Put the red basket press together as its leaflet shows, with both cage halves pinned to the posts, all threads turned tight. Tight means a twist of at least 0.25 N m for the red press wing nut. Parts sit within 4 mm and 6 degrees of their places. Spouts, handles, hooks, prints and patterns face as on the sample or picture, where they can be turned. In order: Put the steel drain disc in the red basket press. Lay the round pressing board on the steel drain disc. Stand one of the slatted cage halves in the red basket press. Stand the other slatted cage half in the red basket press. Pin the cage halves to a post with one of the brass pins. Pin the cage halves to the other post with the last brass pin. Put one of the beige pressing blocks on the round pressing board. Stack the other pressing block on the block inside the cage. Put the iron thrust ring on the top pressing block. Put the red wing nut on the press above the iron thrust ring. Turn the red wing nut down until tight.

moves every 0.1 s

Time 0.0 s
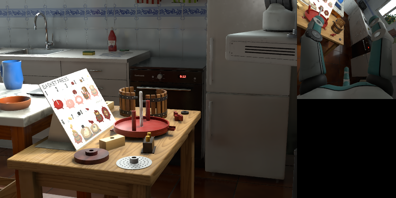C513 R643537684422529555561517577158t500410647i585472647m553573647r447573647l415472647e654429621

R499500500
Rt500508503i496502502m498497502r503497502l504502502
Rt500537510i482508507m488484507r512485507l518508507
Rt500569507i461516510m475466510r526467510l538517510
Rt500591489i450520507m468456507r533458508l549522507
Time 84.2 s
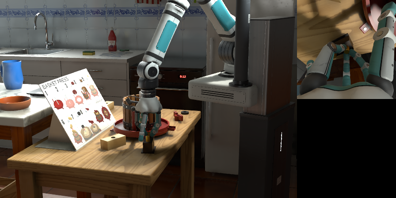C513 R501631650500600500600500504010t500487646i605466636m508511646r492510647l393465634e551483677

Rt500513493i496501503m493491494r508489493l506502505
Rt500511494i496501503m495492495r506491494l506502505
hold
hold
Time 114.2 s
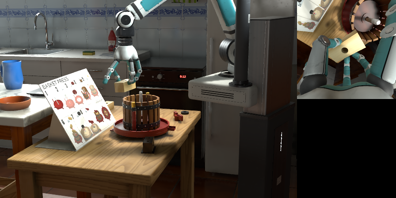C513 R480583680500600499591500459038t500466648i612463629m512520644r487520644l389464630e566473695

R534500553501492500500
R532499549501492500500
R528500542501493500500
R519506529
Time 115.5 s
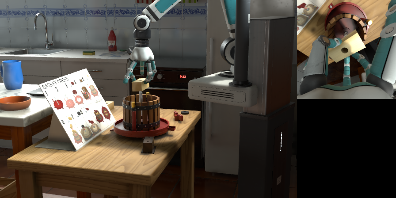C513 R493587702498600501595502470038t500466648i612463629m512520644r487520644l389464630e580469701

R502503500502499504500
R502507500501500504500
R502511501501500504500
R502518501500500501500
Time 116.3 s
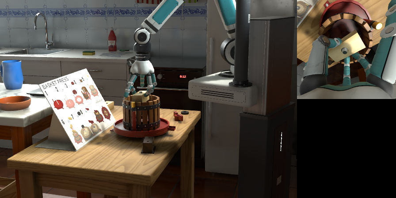C513 R493603703499600501596501471038t500466648i612463629m512520644r487520644l389464630e571471701

R500526501497500493500
R501526500498500494500
R502525500499500496500
R502519500t500508499
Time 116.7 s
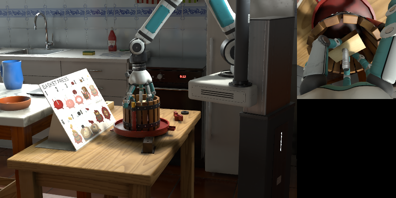C513 R493614703506600499596494471038t500467647i612463629m512521644r487521644l389464630e559475702

R503513500t500511499
Rt500515498
R500502501t500523494
Rt500529489
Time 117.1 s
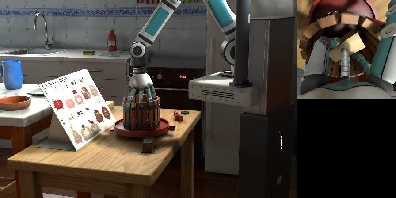C513 R494616702506600499596494471037t500464650i612463629m512518643r487518643l389464630e556477702

Rt500533484
Rt500503497m503503499r497503499
Rt500482499m505506499r495506499
Rt500483499m506505499r494505499
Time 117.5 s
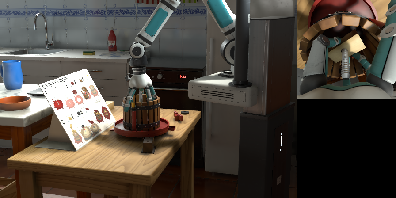C513 R493617703507600499596493471048t500458649i612463629m514523642r485523642l389464630e556477702

R501498500t500479499m507505498r493505498
Rt500491500m502501500r498501500
Rt500500502m498499501r501499501
Rt500504502m496498502r504498502
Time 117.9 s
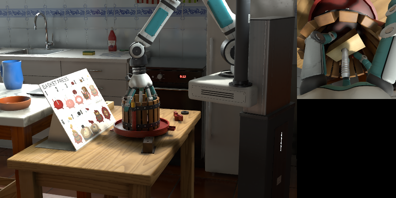C513 R493617703507600499596493471059t500447649i612463629m517524642r482524642l389464630e556477702

Rm496498502r504498502
Rm499498502r502498502
Rm501499502
hold
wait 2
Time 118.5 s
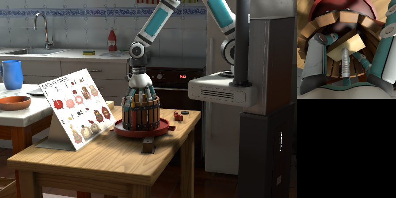C513 R493617703507600499596493471053t500452650i612463629m515523645r485522645l389464630e556477702

R501489500t500512496i501500500m506507502r494507502l499499500
R501477500500502500500t500510496m507508502r493508502
R502463500500508501500l499499500
R502455501501515503500t500502499
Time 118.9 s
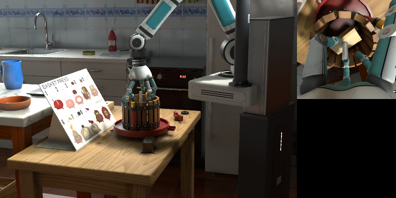C513 R493605703506600498593494464058t500462647i613463629m521530647r479529646l387463629e562474702

R502459501501524505500
R501470502501530506500
R498481507501532507500
R495488512500533507500
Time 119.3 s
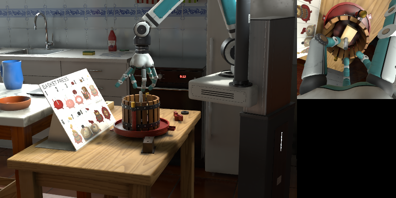C513 R493594704497600499573502432059t500462647i613463629m522531647r478530647l387463629e576470702

R494493517499533507500
R492497521499533507500
R491499522498532507500
R491500522497532507500
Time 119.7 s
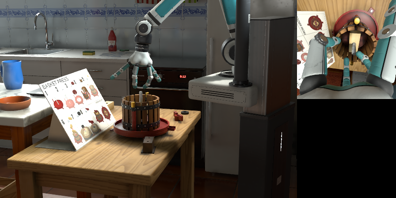C513 R489593712487599501532506406059t500462647i613463629m522531647r478530647l387463629e578469703

R491499522497532508500
R491499523497532508500
R491499522496532508500
R491500522495532509500
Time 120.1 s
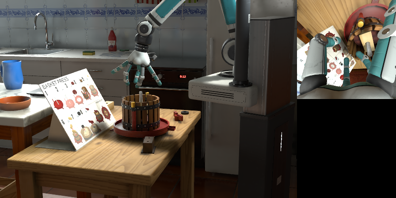C513 R483593723476597505479500402059t500462647i613463629m522531647r478530647l387463629e578469704

R491499522495532509500
R491499522494532509500
R491499522494531510500
R491500522493531510500
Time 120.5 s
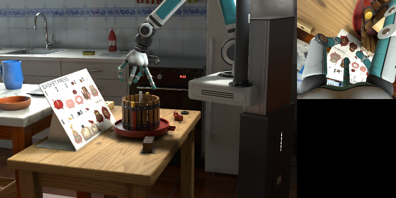C513 R479593732466594510438486423059t500462647i613463629m522531647r478530647l387463629e577470706

R491500523492531510500
R491499523491531510500
R491499522491530510500
R491499522490530510500
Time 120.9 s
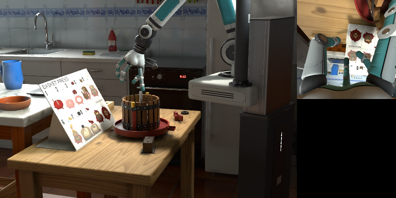C513 R474593740459590514416469455059t500462647i613463629m522531647r478530647l387463629e574470708

R491499523489530509500
R491499523488530508500
R491499522488530508500
R490499522488530508500
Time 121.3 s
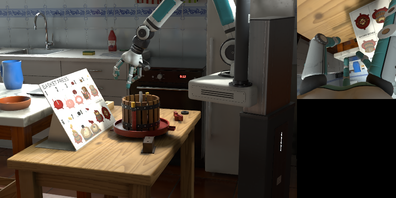C513 R470593750456588518411455502059t500462647i613463629m522531647r478530647l387463629e570472711

R491499523488529508500
R491499523487529508500
R491499523487529509500
R490499523487529509500
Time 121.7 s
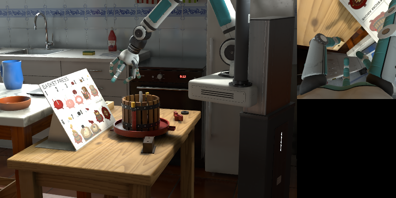C513 R465593760454586521427450547059t500462647i613463629m522531647r478530647l387463629e566474714

R491500522487529508500
R491501521486530507500
R491504520486529506500
R492507520485529505500
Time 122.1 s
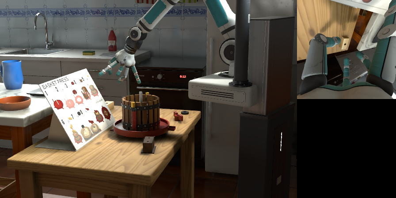C513 R460595770455586523465459585059t500462647i613463629m522531647r478530647l387463629e560477719

R492510520484529503500
R492512519484529502500
R493514517485530501500
R493514517485530500500
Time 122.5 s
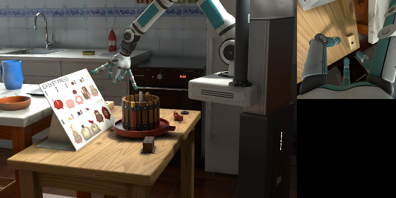C513 R456601778463591520507481598059t500462647i613463629m522531647r478530647l387463629e552482725

R493514517486530500500
R493514518487530500500
R492514517487531499500
R492514517487531499500
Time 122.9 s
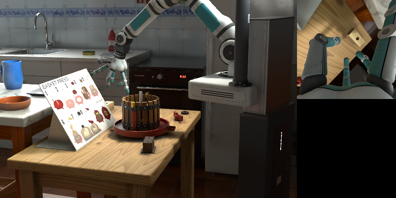C513 R453606784472595517545498589059t500462647i613463629m522531647r478530647l387463629e544490731

R492514518489531499500
R493514518489532498500
R493514517490532498500
R493515517490532498500
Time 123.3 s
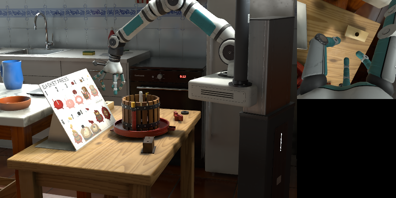C513 R449614792483598511584509554059t500462647i613463629m522531647r478530647l387463629e536501738

R492515517491532497500
R492514518492532496500
R492514518493532496500
R493514517494532496500
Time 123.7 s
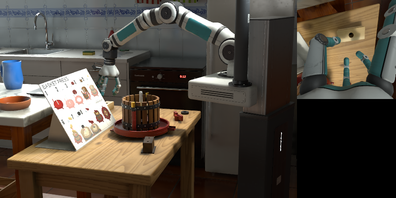C513 R445621800493600505599507508059t500462647i613463629m522531647r478530647l387463629e529516744

R494514516495530496500
R494512514496527496500
R496509511497521497500
R498505507498514498500
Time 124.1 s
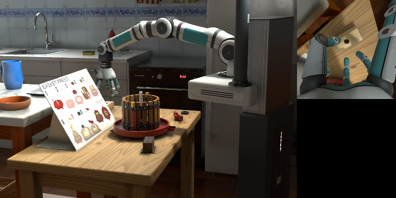C513 R443625805499600501597501474059t500462647i613463629m522531647r478530647l387463629e525533749

R500502504499507499500
R501500501
hold
hold
hold
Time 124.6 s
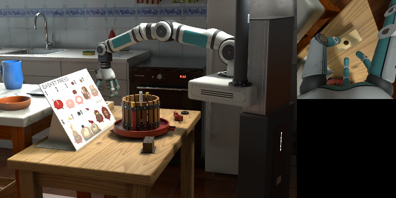C513 R443626806500600500595500468059t500462647i613463629m522531647r478530647l387463629e524537750

R501506500500501500500
R501514500
R502521500500501500500
R502520500
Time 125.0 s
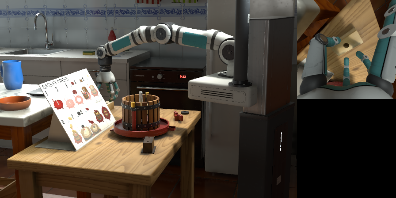C513 R442630806501600500595499467059t500462647i613463629m522531647r478530647l387463629e523540750

R502517500
R501511500
hold
R501500500
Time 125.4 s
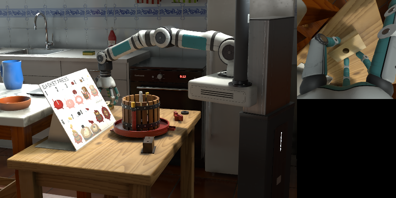C513 R442637806501600500594499467059t500462647i613463629m522531647r478530647l387463629e523544751

hold
R502499500
hold
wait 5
R502498499
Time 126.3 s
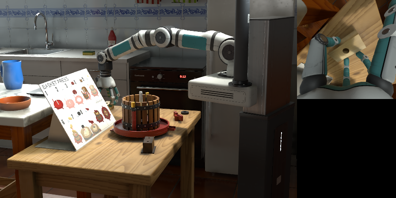C513 R443637806500600500594500467059t500462647i613463629m522531647r478530647l387463629e523544751

hold
hold
hold
Rt500509500i502499497m494491500r506492500l496499496
Rm496493502r505494502
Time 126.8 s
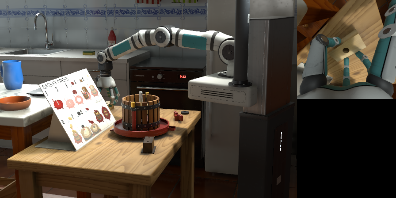C513 R443637806500600500594500467056t500464647i613463629m521529647r479529647l387463629e523543751

Rt500508500i501499498m490486494r510486494
Rt500506500i498501501m490486493r510486493
Rt500508498r510486492
Rt500513496m493489496r508486492
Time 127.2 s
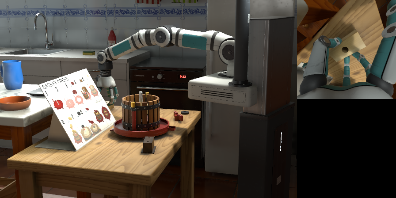C513 R443637806500600500594500467039t500465649i611464630m513520645r487520644l384462625e523543751

Rt500519492r507485491
Rt500524489
Rt500528486
Rt500531483m496490496
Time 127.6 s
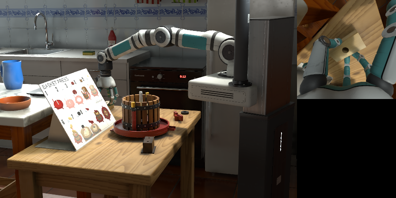C513 R443637806500600500594500467039t500468648i610465630m512522646r487521644l384462625e523543751

hold
hold
R502494500
R502489499
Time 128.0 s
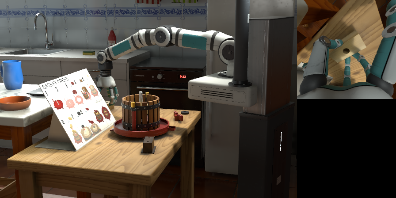C513 R443636806500600500594500467040t500470646i610465630m513525647r487524645l384462625e523543751

R504480495500498501500
R506474490500495501500
R511466480500490500500
R516465469500485500500
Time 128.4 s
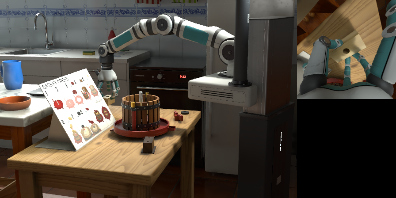C513 R446625799500600500597500477040t500471646i610465630m513525647r487524645l384462625e525529748

R519461462500481500500
R521460459500479500500
R521460459500479499500
R521460459499479499500
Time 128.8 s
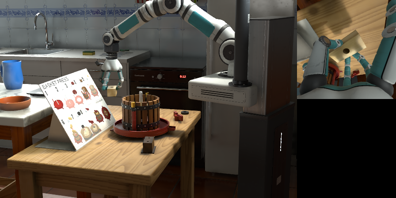C513 R454609782500600501600500508040t500471646i610465630m512525647r487524645l384462625e533504737

R521460459499479499500
R521460459499478500500
R521461459500478500500
R522462458500479499500
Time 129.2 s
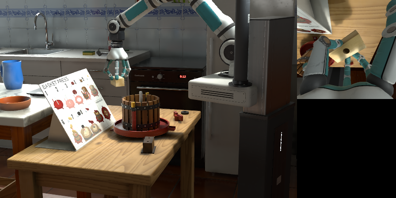C513 R463593765499600501592500539040t500471646i610465630m512525647r487524645l384462625e545487726

R523467455499479499500
R524474452499478499500
R525483449499477499500
R526491447499478500500
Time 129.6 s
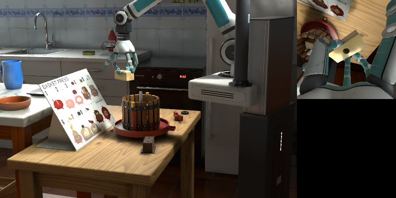C513 R472584746500600501578500563040t500471646i610465630m512525647r487524645l384462625e558477714

R527496446499479500500
R527498446500479499500
R526499446500479499500
R526499447499479500500
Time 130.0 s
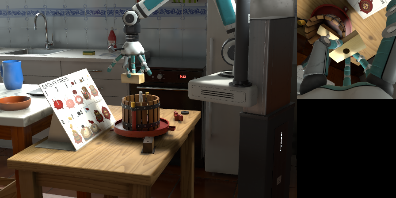C513 R484583720500600501551499586040t500471646i610465630m512525647r487524645l384462625e571471706

R525499451499480500500
R522499457499483500500
R515505471499489499500
R508510485499494499500
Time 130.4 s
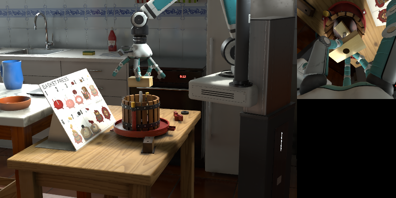C513 R492585705500600501531499595040t500471646i610465630m512525647r487524645l384462625e579469702

R503509495
hold
hold
hold
hold
